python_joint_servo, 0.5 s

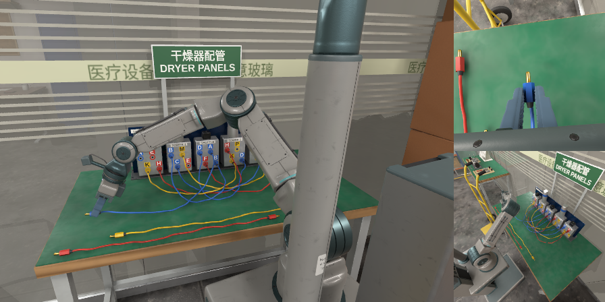R joints 1 54 61 92 -45 35 -11, 522 446 56, 9 50 -86, 98 -18 0, 14. Torso joints 434. Camera -305 373 535, 85 -38 -36, -41 -91 1
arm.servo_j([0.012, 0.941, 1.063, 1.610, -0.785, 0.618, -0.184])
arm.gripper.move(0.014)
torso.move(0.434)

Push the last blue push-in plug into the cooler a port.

arm.servo_j([-0.052, 0.749, 0.799, 1.625, -0.795, 0.513, 0.319])
arm.gripper.move(0.000)
